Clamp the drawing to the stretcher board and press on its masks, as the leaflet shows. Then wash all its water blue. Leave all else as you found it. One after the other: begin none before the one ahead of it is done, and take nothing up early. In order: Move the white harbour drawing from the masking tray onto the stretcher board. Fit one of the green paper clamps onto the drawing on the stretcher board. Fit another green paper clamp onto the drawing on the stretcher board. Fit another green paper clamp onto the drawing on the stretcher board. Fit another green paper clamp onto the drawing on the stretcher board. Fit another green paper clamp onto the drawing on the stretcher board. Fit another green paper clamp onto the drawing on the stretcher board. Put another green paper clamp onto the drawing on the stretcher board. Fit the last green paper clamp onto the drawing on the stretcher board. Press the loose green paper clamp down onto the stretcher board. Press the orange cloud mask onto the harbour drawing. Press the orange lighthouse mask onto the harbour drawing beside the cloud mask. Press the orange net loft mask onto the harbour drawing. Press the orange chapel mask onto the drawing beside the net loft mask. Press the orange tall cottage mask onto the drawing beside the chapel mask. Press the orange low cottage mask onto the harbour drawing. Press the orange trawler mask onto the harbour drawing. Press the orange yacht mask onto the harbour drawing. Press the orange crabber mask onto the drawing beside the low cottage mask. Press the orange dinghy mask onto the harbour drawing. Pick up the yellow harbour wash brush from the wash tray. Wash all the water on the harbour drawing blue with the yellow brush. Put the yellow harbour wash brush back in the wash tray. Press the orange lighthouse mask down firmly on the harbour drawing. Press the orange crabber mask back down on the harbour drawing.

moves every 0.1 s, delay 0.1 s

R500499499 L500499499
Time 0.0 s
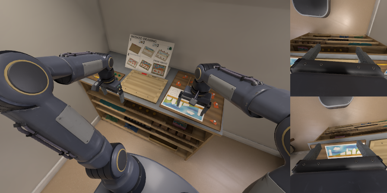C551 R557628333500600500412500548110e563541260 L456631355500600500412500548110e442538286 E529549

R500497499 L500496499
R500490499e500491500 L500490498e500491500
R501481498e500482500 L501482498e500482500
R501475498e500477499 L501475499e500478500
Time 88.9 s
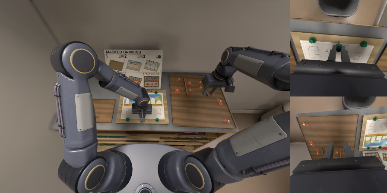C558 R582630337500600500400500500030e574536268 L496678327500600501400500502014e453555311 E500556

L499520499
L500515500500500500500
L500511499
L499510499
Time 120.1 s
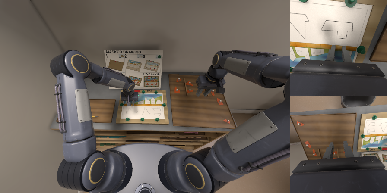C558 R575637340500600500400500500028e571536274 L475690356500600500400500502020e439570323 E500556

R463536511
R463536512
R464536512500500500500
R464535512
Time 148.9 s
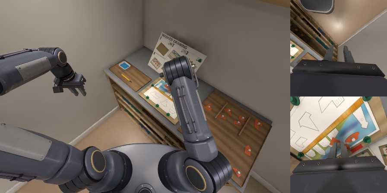C558 R547680388501600499487501599011e529579325 L416629336500600500400500500030e417538265 E500556

R462500527501525501500
R470500521501521501500
R484499512501512500500
hold
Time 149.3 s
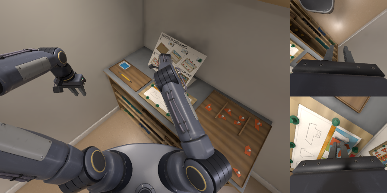C558 R529681400501600500526500596011e522593328 L416629336500600500400500500030e417538265 E500556

R501500499
R501499499500500501500
hold
hold
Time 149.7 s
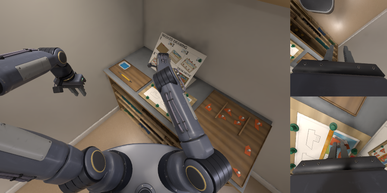C558 R529681401500600500527500596011e522593328 L416629336500600500400500500030e417538265 E500556

hold
hold
R502500498
hold
hold
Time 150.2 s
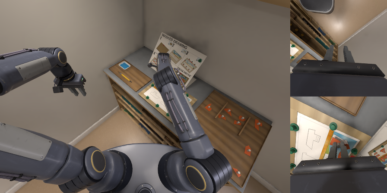C558 R529681401500600500527500596011e523593328 L416629336500600500400500500030e417538265 E500556

R501499499
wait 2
R501507499e497508501
R501514499
R501516499
R501514499
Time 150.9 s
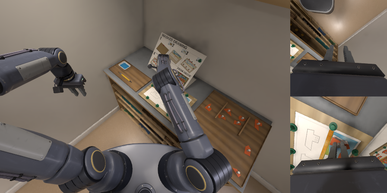C558 R529684401500600500527500596011e522595329 L416630336500600500400500500030e417538265 E500556

R501509499
R501506499500499500510
R500503499500499500507
hold
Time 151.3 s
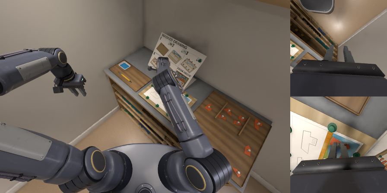C558 R529689401500600500527500596011e522598329 L416630336500600500400500500030e417538265 E500556

hold
hold
R501499499
hold
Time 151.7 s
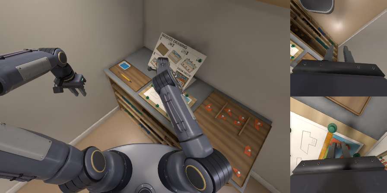C558 R529689401500600500527500596018e522598329 L416630336500600500400500500030e417538265 E500556

R501500499
R501502498
hold
R501503498
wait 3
R501502498
R501501499
R501500499
R501499499
R501498499
hold
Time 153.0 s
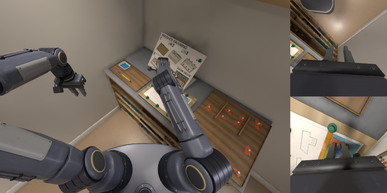C558 R529689401500600500527500596018e522598329 L416630336500600500400500500030e417538265 E500556

R501500499
R501502498
hold
R500502498
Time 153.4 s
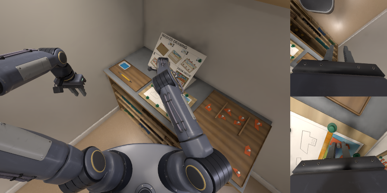C558 R529689401500600500527500596018e522598330 L416630336500600500400500500030e417538265 E500556

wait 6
R500501499
R500500499
hold
R500498499
R500495499
R501486499
R503477497500500500510
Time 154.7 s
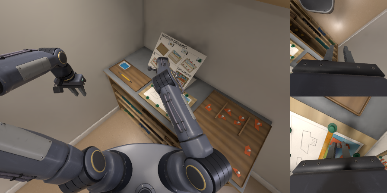C558 R529688401500600500527500596018e522597329 L416630336500600500400500500030e417538265 E500556

R513474491500497500500
R526478484500493500500
R538487477500489500500
R546496472500487500500
